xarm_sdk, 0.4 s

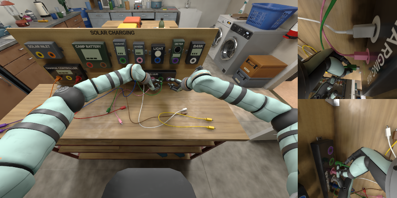R 587 -118 128, 71 69 -13, 0 -18 -98, 12, tips 13 22 105, 13 57 105, 5 36 62. L 626 -74 89, 56 -81 -19, 47 12 87, 0, tips 9 -33 104, 14 -51 105, 6 -37 53. Base. Head 0 42. Camera 142 -1 504, 64 0 -76, 0 -100 0
right.set_servo_cartesian([586.6, -117.9, 128.1, -97.3, -7.1, -44.8])
right.set_gripper_position(127)
right.move_thumb(13.1, 21.9, 104.6)
right.move_index(12.9, 56.8, 105.4)
right.move_middle(5.4, 36.3, 62.5)
left.set_servo_cartesian([625.8, -73.8, 88.7, 102.0, 26.8, 39.9])
left.set_gripper_position(0)
left.move_thumb(9.2, -32.6, 103.5)
left.move_index(14.4, -50.6, 104.8)
left.move_middle(5.7, -37.0, 53.4)
base.move(0.0, 0.0, 0.0)
head.move(0.0, 42.5)

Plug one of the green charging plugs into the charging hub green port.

right.set_servo_cartesian([606.8, -108.8, 111.2, -97.3, -7.1, -44.8])
right.set_gripper_position(126)
right.move_thumb(13.0, 22.7, 104.6)
right.move_index(12.3, 56.6, 105.6)
right.move_middle(5.4, 36.2, 62.5)
left.set_servo_cartesian([636.4, -73.7, 88.8, 102.0, 26.8, 39.8])
left.set_gripper_position(3)
left.move_thumb(15.8, -56.4, 92.3)
left.move_index(17.5, -27.1, 93.6)
left.move_middle(5.7, -37.1, 53.4)
base.move(0.1, 0.0, 0.0)
